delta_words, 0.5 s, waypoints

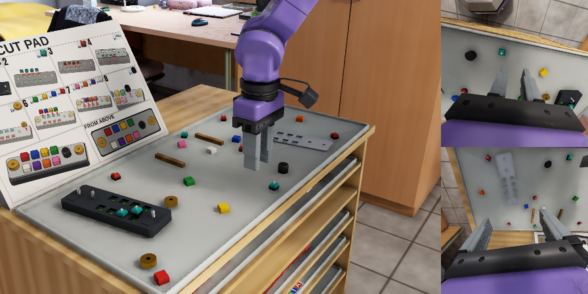R 113 221 1010, 0 100 0, -43 0 -90, 94. L 66 390 761, 0 100 -1, -60 0 -80, 28. Base. Camera 469, 0 43 90, 100 1 0

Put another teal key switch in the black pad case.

R left 1 tipaway 0 L right 36 down 29 away 16 cw 2
